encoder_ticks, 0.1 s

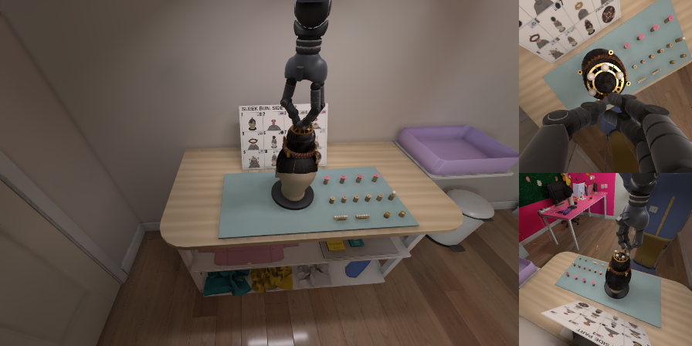R joints 135 15 -119 100 -69 40 -79, 719 8 372, -1 -2 -100, -33 -94 3, 0, tips 0 -10 176, 15 12 178, -15 8 177. Torso joints 585. Base. Camera 138 14 658, 73 15 -66, 20 -98 0
3581,2214,699,3189,1264,2500,1150,0,0,-10,176,15,12,178,-15,8,177,585,0,0,2048

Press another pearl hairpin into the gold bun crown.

3575,2214,698,3190,1267,2495,1152,0,0,-6,175,15,6,176,-15,4,176,584,0,0,2048
